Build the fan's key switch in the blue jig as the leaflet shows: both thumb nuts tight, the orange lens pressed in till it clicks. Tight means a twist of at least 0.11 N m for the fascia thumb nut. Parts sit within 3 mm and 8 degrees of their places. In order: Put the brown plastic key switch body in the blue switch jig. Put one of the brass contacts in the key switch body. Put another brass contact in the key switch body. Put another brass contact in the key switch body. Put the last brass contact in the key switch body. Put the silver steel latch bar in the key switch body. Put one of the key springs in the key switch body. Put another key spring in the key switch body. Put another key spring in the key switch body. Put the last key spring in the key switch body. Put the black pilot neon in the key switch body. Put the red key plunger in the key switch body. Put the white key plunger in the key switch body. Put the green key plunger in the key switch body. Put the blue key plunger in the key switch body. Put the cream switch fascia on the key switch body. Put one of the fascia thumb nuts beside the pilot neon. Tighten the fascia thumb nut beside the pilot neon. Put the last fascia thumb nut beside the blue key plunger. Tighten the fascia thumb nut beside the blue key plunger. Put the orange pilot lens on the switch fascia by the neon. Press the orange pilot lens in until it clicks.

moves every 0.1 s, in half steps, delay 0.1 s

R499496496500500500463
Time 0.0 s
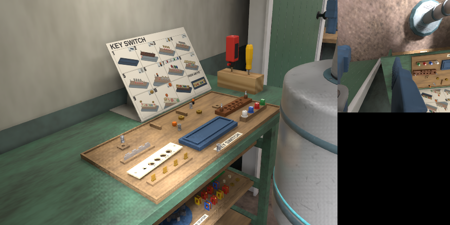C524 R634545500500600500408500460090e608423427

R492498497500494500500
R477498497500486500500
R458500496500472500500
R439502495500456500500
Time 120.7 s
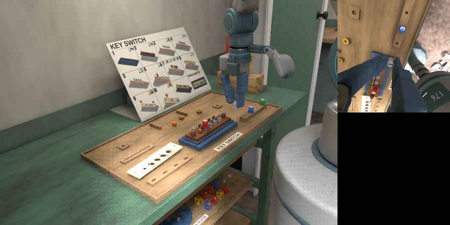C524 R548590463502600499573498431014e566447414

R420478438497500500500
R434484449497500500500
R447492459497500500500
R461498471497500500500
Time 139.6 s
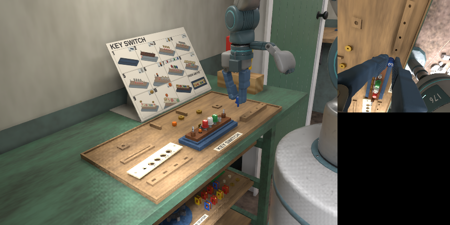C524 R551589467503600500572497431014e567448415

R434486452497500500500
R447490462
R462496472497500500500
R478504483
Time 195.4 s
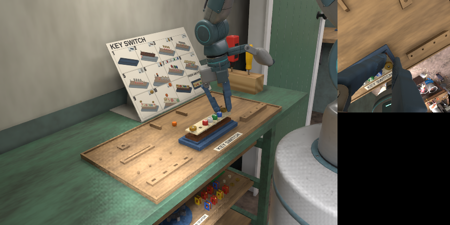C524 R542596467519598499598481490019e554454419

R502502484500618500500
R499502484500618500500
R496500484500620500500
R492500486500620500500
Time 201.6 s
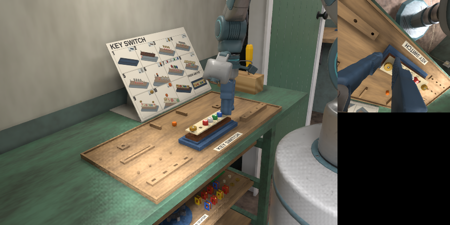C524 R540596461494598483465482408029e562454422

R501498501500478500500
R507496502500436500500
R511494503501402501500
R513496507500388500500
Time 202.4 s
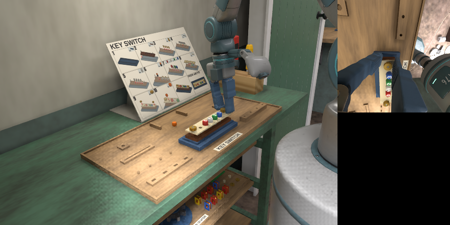C524 R543596464511598486564483425028e558455421

R497498514501384499500
R494498514501384499500
R490498510503396500500
R489500505503418500500
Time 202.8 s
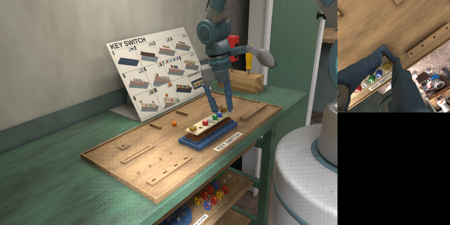C524 R542596468518598500598482500028e555454419

R492500500501450499500
R497500497500478500500
hold
hold
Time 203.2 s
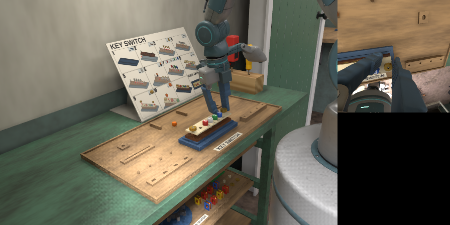C524 R540596469516598508590482541028e554453417

hold
R500500497501502499479
hold
R500500497500502500500
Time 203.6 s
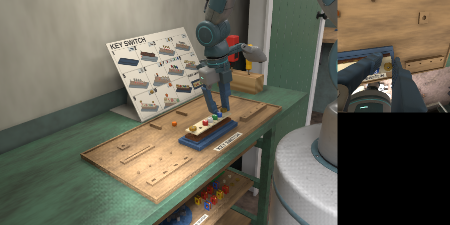C524 R540596469516598508590482541028e554453417

hold
R501500499
hold
R504500496500526500500
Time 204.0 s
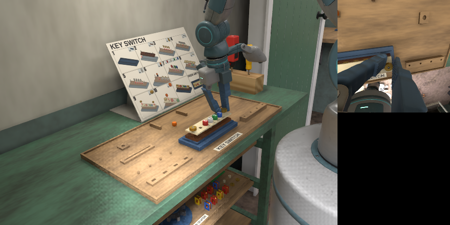C524 R540596469516598508590482541018e554453417

R510500493500566500500
R512500489500600500500
R512500486500614500500
R509500483500618500500
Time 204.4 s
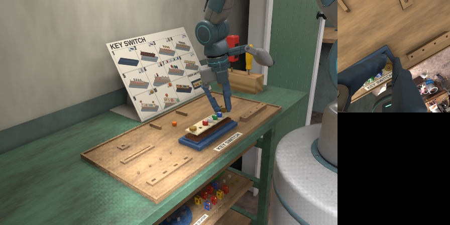C524 R542596467518598499598482490018e554454419

R505502482499620501500
R499502482499620501500
R496500482500618500500
R492500483500618500500
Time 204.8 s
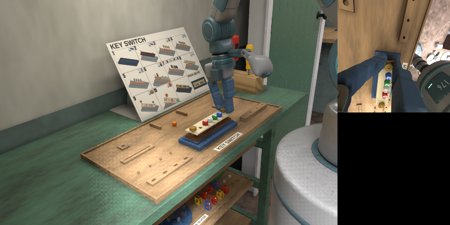C524 R543596464510598486556483419018e557455422

R489500486500620500500
R487500490499606501500
R489500494499584501500
R492500497500554500500
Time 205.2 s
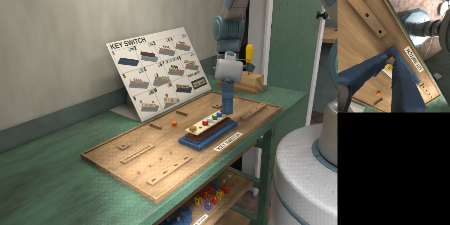C524 R541596461497598483481482403018e561454422

R494500500500524500500
R497500500
hold
hold
R497500500500502500511
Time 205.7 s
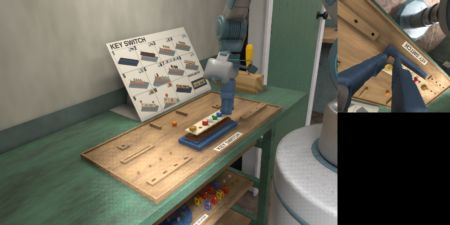C524 R540596461494598483465482408018e562454422

hold
hold
hold
R503498500501478501500
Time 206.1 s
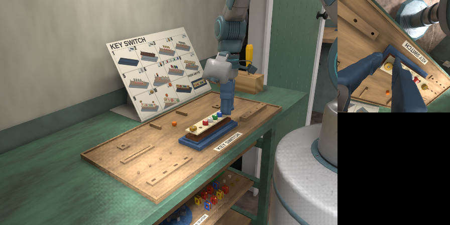C524 R540596461494598483465482408029e562454422

R508496500501436501500
R513494502500402500500
R513496507500388500500
R511498512500384500500
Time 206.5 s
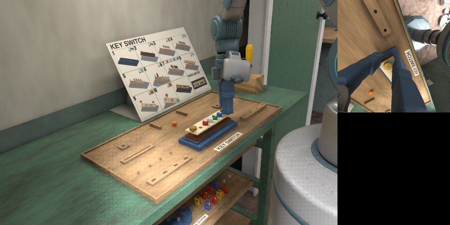C524 R542596462502598482515482403029e560454422

R508498514501382499500
R504498513501382499500
R500498514501384499500
R497496514501384499500
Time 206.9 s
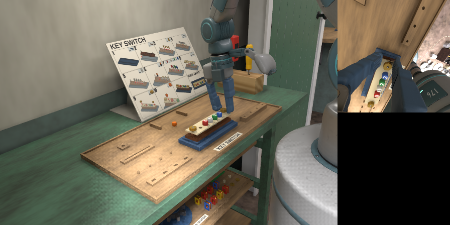C524 R543596465514599491585483449029e557455421

R494496514501384499500
R490498510503396500500
R489500505503420500500
R491500503503450500500
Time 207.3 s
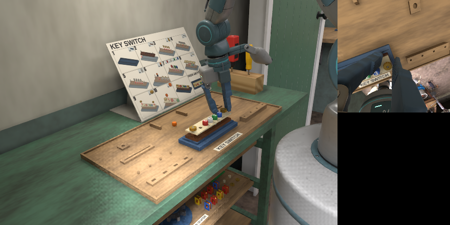C524 R541596468517598504595483526028e554453418

R496500499500478500500
R500500497500496500500
hold
hold
R503500497501502499479
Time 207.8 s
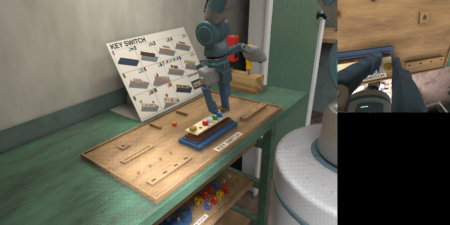C524 R540596469516598507590483541028e554453417

hold
hold
hold
hold
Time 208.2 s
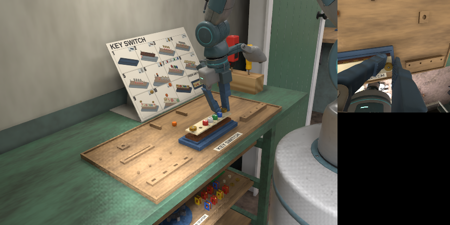C524 R540596468516598508590482540018e554453417

hold
R504500496499524501500
R509500494500566503500
R512500489500598500500
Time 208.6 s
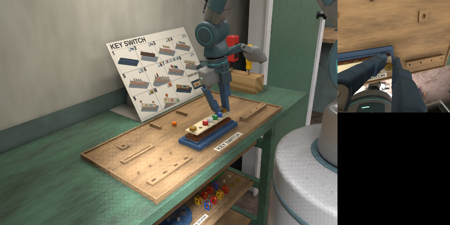C524 R541596468517598506592482534018e554453417

R510500487500612500500
R507500485500616500500
R505500482500618500500
R500500483500618500500
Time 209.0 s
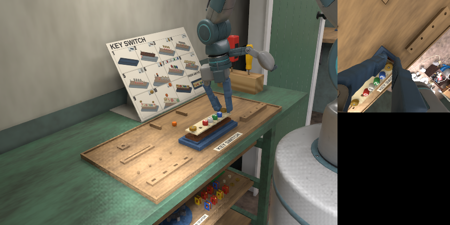C524 R543596466516598493590483459018e555455420

R497500483499618501500
R493500484499618501500
R489500486500618500500
R489500488499606499500
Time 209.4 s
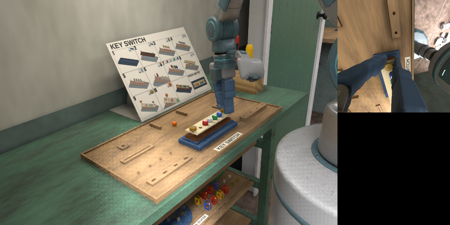C524 R542596463505599483527483405018e559455422

R490500493499582501500
R492500497499552501500
R496500499500524500500
hold
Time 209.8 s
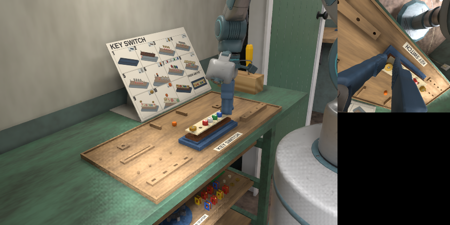C524 R541596461494598483467482407018e562454422

hold
R499500501500500500511
hold
hold
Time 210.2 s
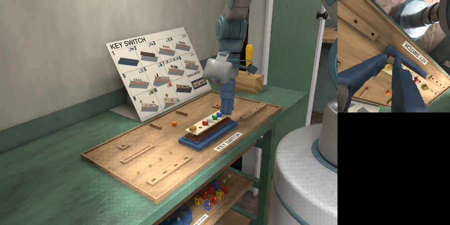C524 R540596461494598483464482408019e562454422

hold
R500498500501492501500
R504498501501456501500
R510496502500416500500
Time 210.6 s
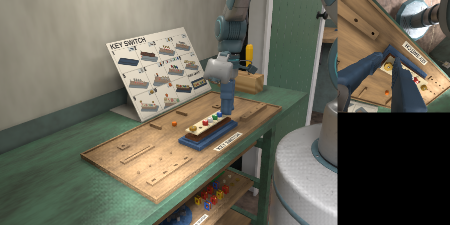C524 R540596461495598483470482406029e562454422

R513496504500392500500
R511496509500386500500
R510496513501384499500
R505498514501382499500
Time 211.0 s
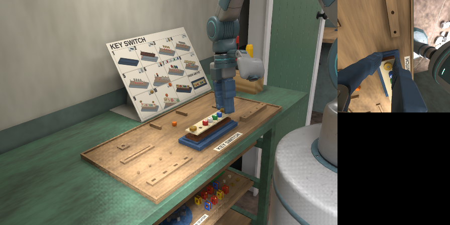C524 R543596463508598484546482413029e559455422

R503498514501382499500
R498498516501384499500
R496498513501384499500
R491498511503388500500
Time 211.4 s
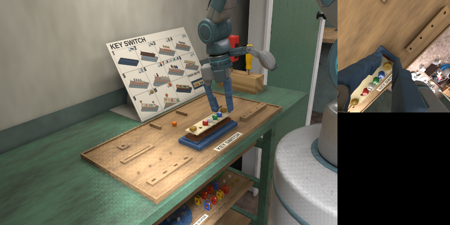C524 R543596467517598496596482479029e556454420

R490498507503408500500
R489500503501434499500
R493500501501464499500
hold
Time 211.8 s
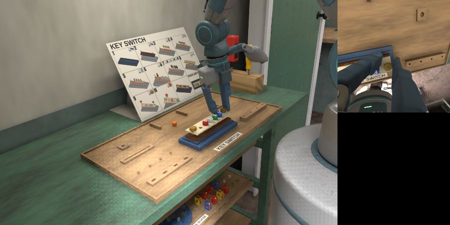C524 R540596469517598507591482538028e554453417

R501500496501500501500
hold
hold
R503500497500502500479
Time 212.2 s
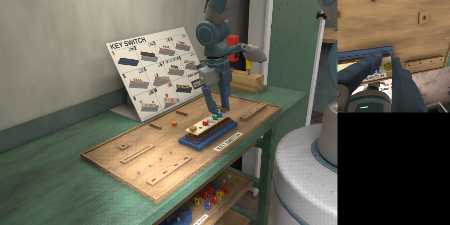C524 R540596469516598508590482540028e554453417

hold
hold
R500500497
R503500497500508500500
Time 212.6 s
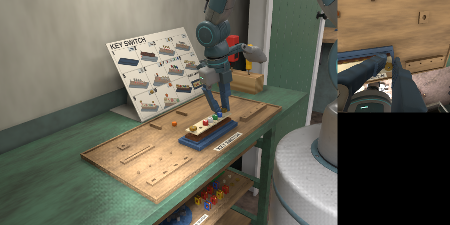C524 R540596469516598508590482540018e554453417

R506500494500544500500
R510500490500584500500
R510500487500608500500
R510500485499616501500
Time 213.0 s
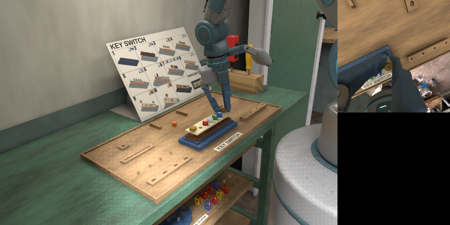C524 R542596468518598501598482501018e554454418

R506500483499618501500
R503500483500620500500
R499500482500620500500
R495500483500618500500
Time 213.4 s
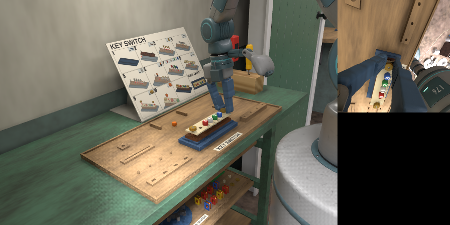C524 R543596465511599487564483425018e557455421

R490500484499618501500
R489500486499614501500
R489500491499594501500
R490500496500570500500
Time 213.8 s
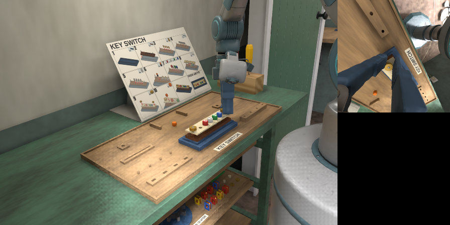C524 R541596462498598483487483402017e561454422

R493500498500538500500
hold
hold
R497500500500500500511
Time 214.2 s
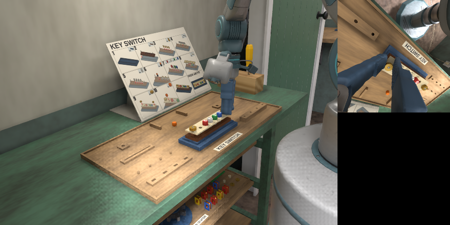C524 R540596461494598483465482408017e562454422

hold
hold
hold
R501498501501494501500
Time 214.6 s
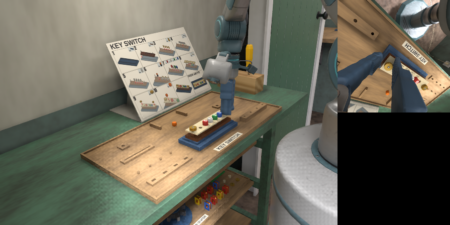C524 R540596461494598483465482408029e562454422

R506496500501458501500
R510494502500416500500
R513496504500392500500
R511498509500386500500
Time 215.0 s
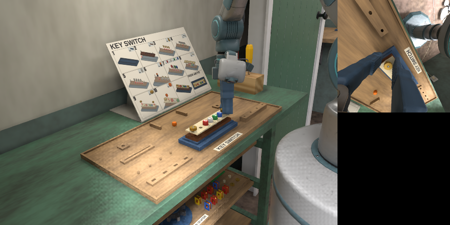C524 R541596462501598482505482402029e561454422

R510498513501384499500
R505498514501384499500
R503498514501382499500
R498498516501382499500
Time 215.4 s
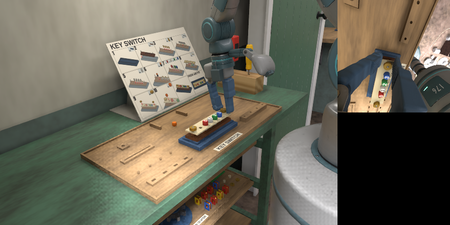C524 R543596465513598489578483440029e557455421

R494496514501384499500
R491498511503388500500
R490500507503408500500
R490500504501434499500
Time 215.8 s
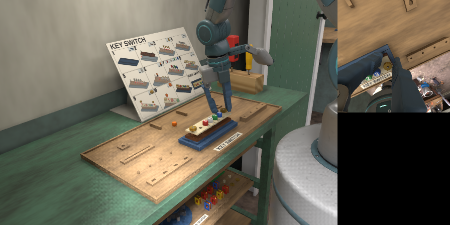C524 R542596468517599504597483519029e555453418

R494500500501464499500
hold
R501500496500500500500
hold
